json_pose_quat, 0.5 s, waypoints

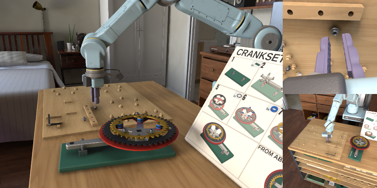R 678 -131 879, 1 0 -100, 25 -97 0, 18. Base. Camera 822 714 1156, -34 -89 -29, -93 35 1
{"arm": {"position": [0.678, -0.131, 0.879], "rotation": [0.001, 0.992, 0.126, 0.006], "gripper": 0.018}, "base": [0.000, 0.000, 0.000]}

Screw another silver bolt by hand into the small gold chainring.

{"arm": {"position": [0.679, -0.134, 0.861]}}
